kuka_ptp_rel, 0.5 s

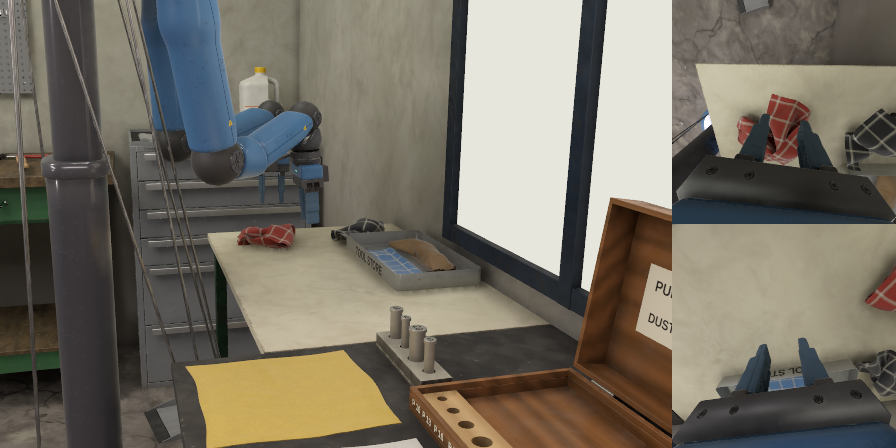R joints -45 7 99 -3 -104 44, 373 67 927, 7 0 -100, 0 100 0, 40. L joints 34 -4 109 1 -105 -134, 351 398 908, 1 -1 -100, 98 -17 1, 40. Torso joints 786. Base. Camera -31 -1522 1289, 27 93 -23, 96 -28 1

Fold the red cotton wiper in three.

R: PTP_REL {A1 -0.66, A2 0.07, A3 -0.19, A4 -0.05, A5 0.09, A6 0.65}
L: PTP_REL {A1 0.65, A2 -0.12, A3 -0.22, A4 -0.49, A5 0.39, A6 -2.55}
